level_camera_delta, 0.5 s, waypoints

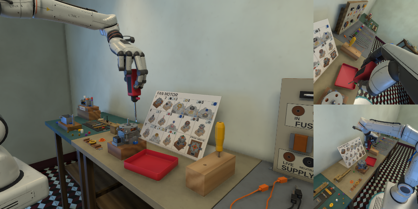R -93 45 757, 3 100 -3, 68 -4 -74, 35, tips 22 37 176, 34 94 178, 9 94 178, -15 61 80, -31 60 73. Base. Camera 366, 0 17 99, 100 1 0

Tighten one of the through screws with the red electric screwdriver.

R415502570500499502485t504539487i497480494m499480493r500501500l501500500 B500500500
